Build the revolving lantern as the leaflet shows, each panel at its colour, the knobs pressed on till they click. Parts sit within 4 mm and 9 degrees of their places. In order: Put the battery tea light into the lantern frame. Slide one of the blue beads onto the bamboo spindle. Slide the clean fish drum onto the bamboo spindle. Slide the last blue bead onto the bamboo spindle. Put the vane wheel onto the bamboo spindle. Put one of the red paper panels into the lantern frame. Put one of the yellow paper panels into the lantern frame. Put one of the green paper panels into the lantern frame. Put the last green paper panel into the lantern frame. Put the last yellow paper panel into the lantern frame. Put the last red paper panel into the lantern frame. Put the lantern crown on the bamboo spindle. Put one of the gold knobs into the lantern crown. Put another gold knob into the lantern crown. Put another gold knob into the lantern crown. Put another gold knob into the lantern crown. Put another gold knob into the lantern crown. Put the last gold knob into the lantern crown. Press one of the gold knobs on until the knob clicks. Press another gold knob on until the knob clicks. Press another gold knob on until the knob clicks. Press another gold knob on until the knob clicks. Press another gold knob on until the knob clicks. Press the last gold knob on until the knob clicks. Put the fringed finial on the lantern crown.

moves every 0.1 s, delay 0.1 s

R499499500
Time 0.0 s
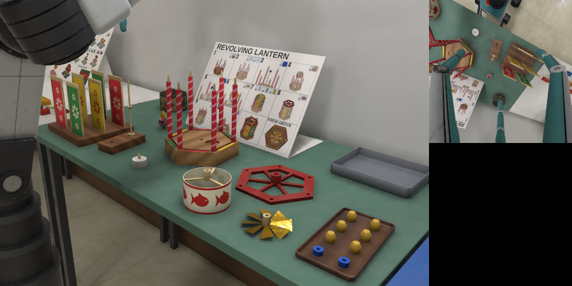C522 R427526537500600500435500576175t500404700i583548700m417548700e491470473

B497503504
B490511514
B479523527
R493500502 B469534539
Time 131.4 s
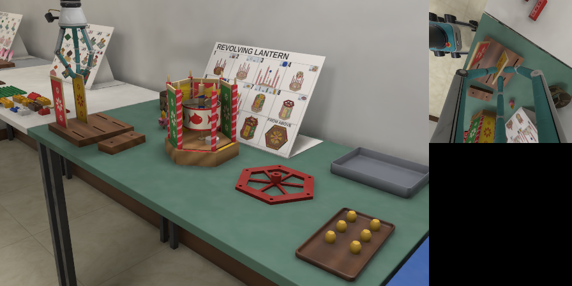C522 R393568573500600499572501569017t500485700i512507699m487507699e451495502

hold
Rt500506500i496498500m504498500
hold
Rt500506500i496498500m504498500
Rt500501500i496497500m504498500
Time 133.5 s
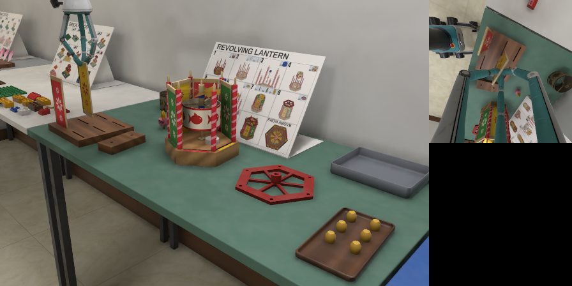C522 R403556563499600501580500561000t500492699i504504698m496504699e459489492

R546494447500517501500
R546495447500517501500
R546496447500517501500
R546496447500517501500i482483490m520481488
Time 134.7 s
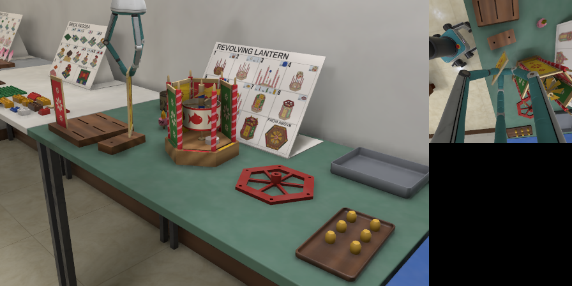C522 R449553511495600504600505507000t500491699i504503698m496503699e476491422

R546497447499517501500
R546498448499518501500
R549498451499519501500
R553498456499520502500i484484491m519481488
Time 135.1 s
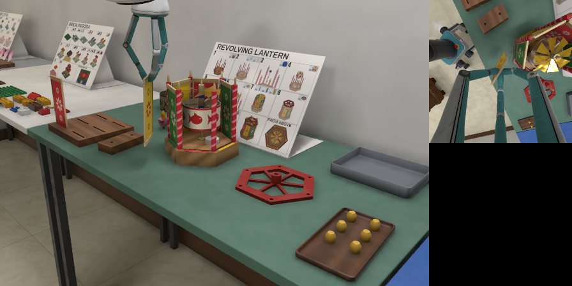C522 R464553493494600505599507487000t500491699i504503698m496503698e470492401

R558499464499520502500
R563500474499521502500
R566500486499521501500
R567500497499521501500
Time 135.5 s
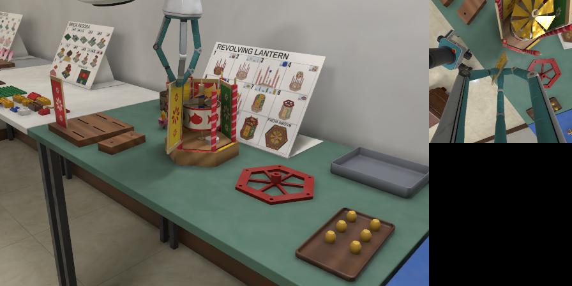C522 R483553482492599506593510464000t500491699i504503698m496503698e465492390

R564501511499519501500t499522491i485483491m518480488
R558503526499516501500
R550506539500513501500
R541507546500510501500
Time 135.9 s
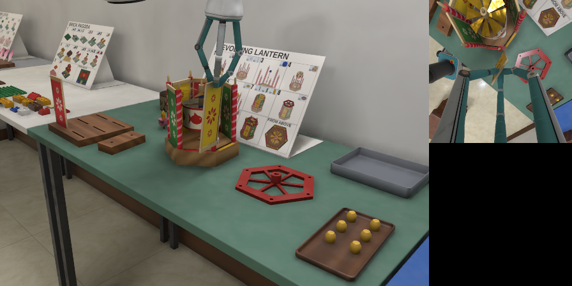C522 R504554485490599507583512445000t500491699i504503698m496503698e468492397

R530507544500507500500e516501550
R519505534t499522491i486484491e511500539
R509503522500502499500e506498523
hold
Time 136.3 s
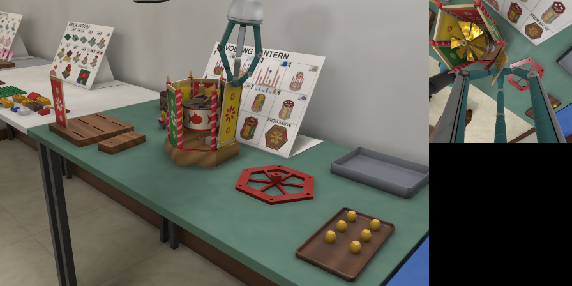C522 R515557499490599507578512439000t500491699i504503698m496502698e474492413

hold
Rt499522491i487483492m517479488
hold
hold
hold
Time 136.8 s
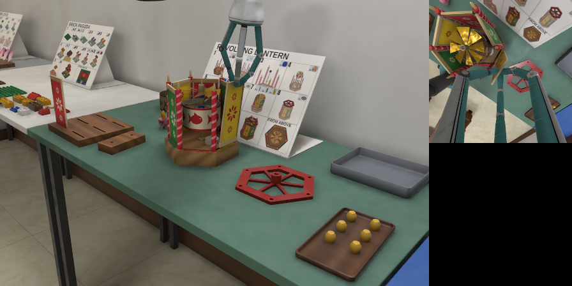C522 R516557501490599507578512439000t500490699i505502698m496502698e475492416

hold
hold
Rt499523491i488484493
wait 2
R497500501501500500500
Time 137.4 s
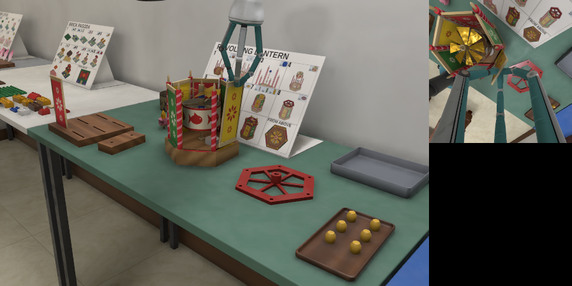C522 R516557501490599507578512439000t500490699i505502698m496502698e475492416

R495500503502500499500
R493501504
R493500504
hold
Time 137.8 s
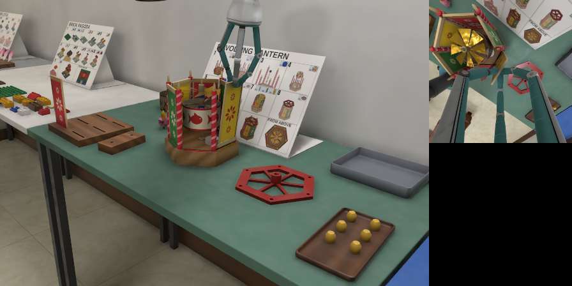C522 R515557502491599509578512439000t500490699i505502698m496502698e474492415

Rt499523491i489483493m516480489
R498499500
hold
hold
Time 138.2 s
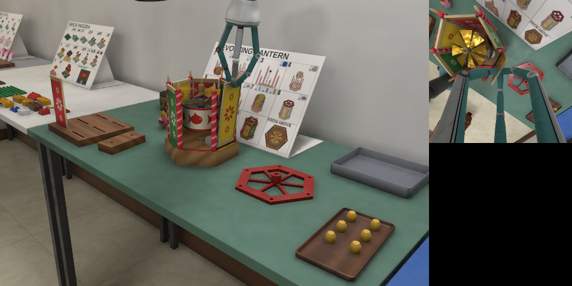C522 R514558503491599509578512439000t500490699i505502698m496502698e474492415

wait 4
R497500501
R496501503t499523490i490482492
Rt499523490
Rt499523490
Rt499524491
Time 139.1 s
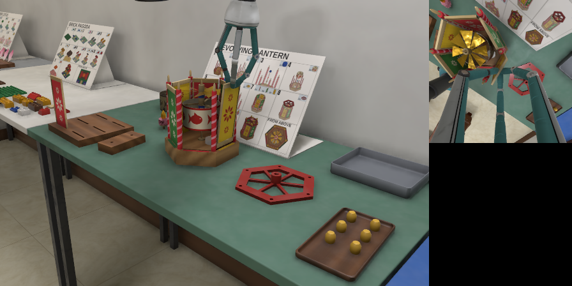C522 R513558503491599509578512439001t500489699i505501698m496501698e475492416

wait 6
R498499499
R498500499500501500500
hold
hold
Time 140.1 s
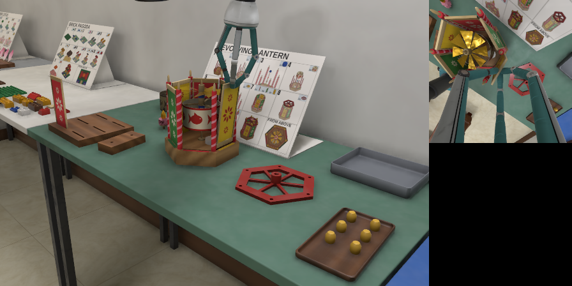C522 R513559503491599509578513439001t500489699i505501698m496501698e475492416

R498500499500501500500
R498502499
R498503499t499524491i490483493m516481490
R499503500t499524491
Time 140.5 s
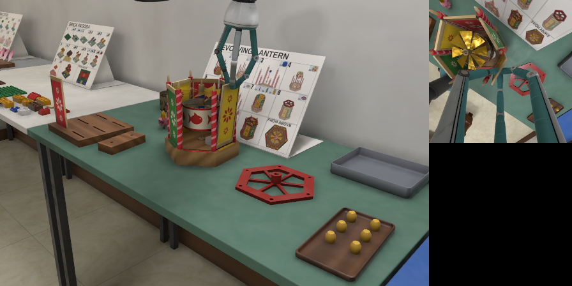C522 R513559503491599509577513438001t500489699i505501698m496501698e475492416

Rt499524491
R499500500t499524490
Rt499524490
Rt499524490
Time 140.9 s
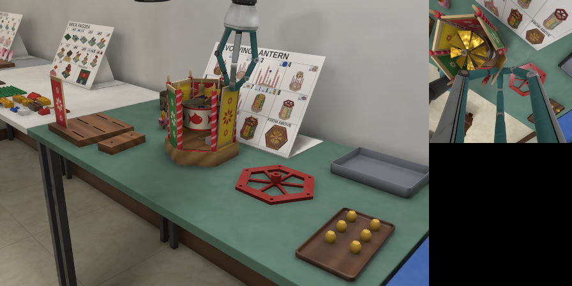C522 R513561503491599509577513438001t500489699i505501698m496501699e475492416

Rt499524490
Rt499524490
R496499500500500499500t499524490
R493499502499500497500t499524490
R490501505497500495500t499524490
R486502507496500493500t499524490
R486503507495500493500t499524490
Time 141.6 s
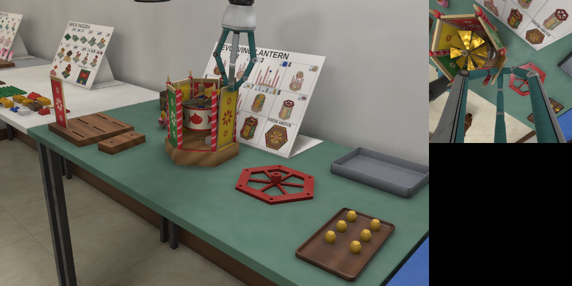C522 R512561504493599508578510438001t500489699i505501698m496501699e475492416

R488505505497500494500t499524490
R492504503498500496500t499524490
R496503501t499524490
Rt499524490
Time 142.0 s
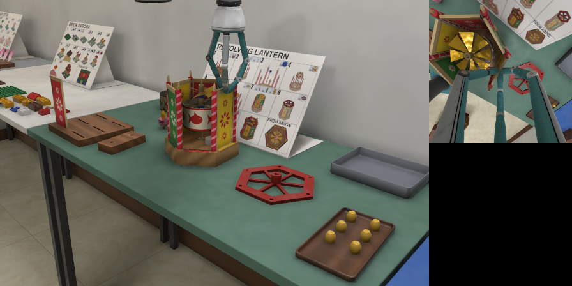C522 R509563506501600503578502437001t500489699i505501698m496501699e475493417

Rt499524490
Rt499524490
Rt499524490
Rt499519493i491489495m513487492
Rt500506498i497496499m504495498
Rt500499500i501500500m499500500
R499497499t500499500i501500500m499500500
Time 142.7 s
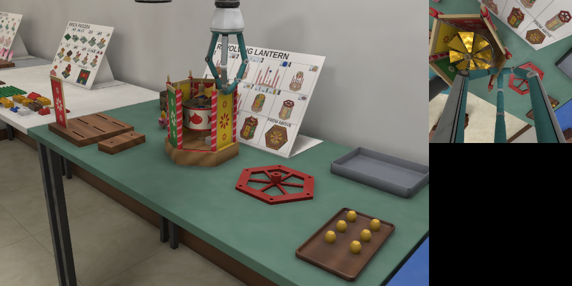C522 R509563506501600503578501437002t500489699i505502699m496502699e475493417

Rt500499500i502501500m499501500
Rt500498500i502501500m498501500
R498497500t500495500i507504500m493503500
R498492500t500494500i507505500m491505500
R497484501t500497500
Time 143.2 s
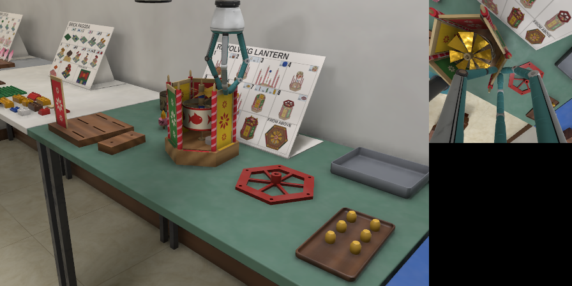C522 R509563506501600503578501437010t500484700i509504699m492504699e475493417

R490476504500497500500t500501500
R479471509500493500500i501501501
R462473517500487500500
R447478523499482499500
